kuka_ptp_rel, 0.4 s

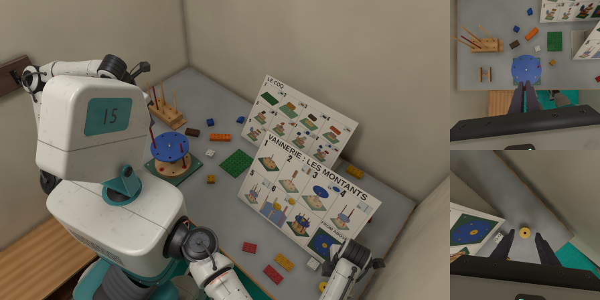R joints 92 121 -86 111 91 -95 61, 198 -590 827, 0 0 -100, -95 -32 0, 56. L joints 132 38 -81 112 -59 103 -110, 347 128 1089, 26 -4 -96, -17 -99 0, 7. Torso joints 237. Base. Camera -184 -427 1812, 57 28 -77, 45 -89 0

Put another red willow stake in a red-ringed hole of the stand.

L: PTP_REL {A1 -3.26, A2 1.86, A3 -0.93, A4 5.89, A5 -3.14, A6 -3.70, A7 2.39}
L: GRIP(0.5)
